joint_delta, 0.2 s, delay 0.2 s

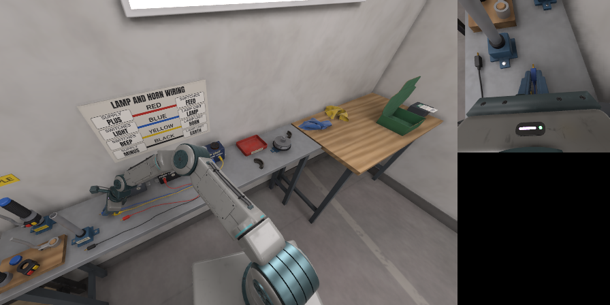R joints -24 77 45 68 -14 20 -61, 482 610 31, -7 67 -74, 98 18 7, 11. Torso joints 564. Camera 4 134 779, 70 -14 -70, -20 -98 0

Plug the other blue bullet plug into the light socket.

R514369414674562350637489
